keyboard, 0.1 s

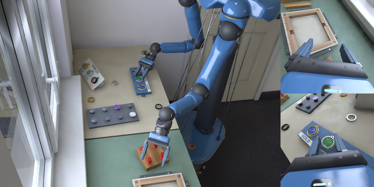R 47 1191 1555, -46 54 -71, -84 0 55, 45. L 106 1119 824, -28 60 -75, -94 0 34, 90. Base. Camera 1238, 3 65 76, 100 -4 0

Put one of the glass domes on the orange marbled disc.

-
